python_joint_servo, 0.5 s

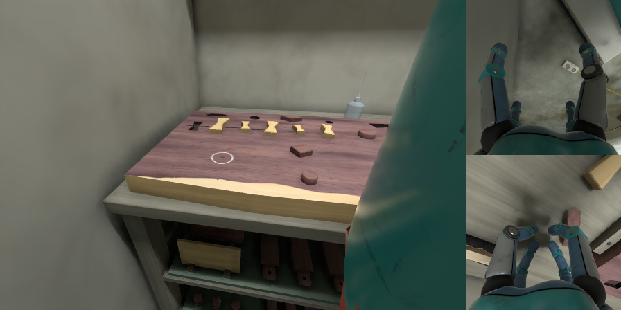R joints -50 54 63 61 69 -91 -85, -102 -810 843, -2 0 -100, 98 22 -2, 26, tips 0 -20 123, 19 0 123, 0 19 123, -20 0 123. L joints -11 32 -55 56 -162 23 -49, 44 375 379, 0 0 -100, 0 -100 0, 126, tips 0 73 123, 73 0 123, 0 -73 123, -73 0 123. Torso joints 423. Base. Head -52 30. Camera 132 -72 1040, 53 -68 -50, -79 -61 0
right.servo_j([-0.880, 0.946, 1.095, 1.060, 1.209, -1.586, -1.475])
right.gripper.move(0.026)
right.move_thumb(0.000, -0.020, 0.123)
right.move_index(0.019, 0.000, 0.123)
right.move_middle(0.000, 0.019, 0.123)
right.move_ring(-0.020, 0.000, 0.123)
left.servo_j([-0.196, 0.558, -0.960, 0.982, -2.828, 0.409, -0.860])
left.gripper.move(0.126)
left.move_thumb(0.000, 0.073, 0.123)
left.move_index(0.073, 0.000, 0.123)
left.move_middle(0.000, -0.073, 0.123)
left.move_ring(-0.073, 0.000, 0.123)
torso.move(0.423)
base.move(0.000, 0.000, 0.000)
head.move(-0.909, 0.527)

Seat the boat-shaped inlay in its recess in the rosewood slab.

right.servo_j([-0.911, 0.885, 1.103, 1.228, 1.211, -1.613, -1.375])
right.gripper.move(0.061)
right.move_thumb(0.000, -0.037, 0.123)
right.move_index(0.038, 0.000, 0.123)
right.move_middle(0.000, 0.037, 0.123)
right.move_ring(-0.037, 0.000, 0.123)
